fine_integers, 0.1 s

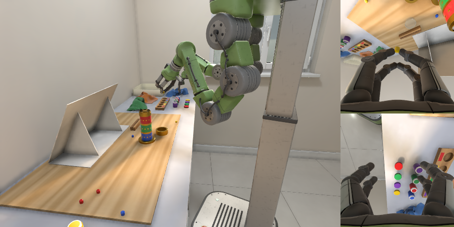R 485 -343 950, 0 0 -100, 90 43 0, 100, tips 19 -58 146, 18 59 147, -18 58 147, -18 -58 147. L 447 68 1050, 63 -14 -77, 21 98 0, 7, tips 18 11 147, 18 -13 147, -18 -6 146, -18 6 146. Base. Camera -89 888 1260, 48 -81 -34, -86 -50 -2
48504,-34340,94979,-16718,-26596,-16,10037,1854,-5786,14647,1842,5851,14660,-1842,5803,14652,-1842,-5817,14653,44702,6761,104975,2634,24303,-942,724,1816,1062,14675,1842,-1261,14681,-1842,-612,14577,-1842,602,14575,0,0,0

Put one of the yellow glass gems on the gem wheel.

48471,-34418,94949,-16726,-26592,-10,10054,1854,-5854,14651,1842,5841,14664,-1842,5823,14614,-1842,-5766,14612,44678,6702,104992,2645,24298,-937,0,1815,453,14401,1842,-321,14334,-1842,9,14300,-1842,-17,14299,-591,2492,1116
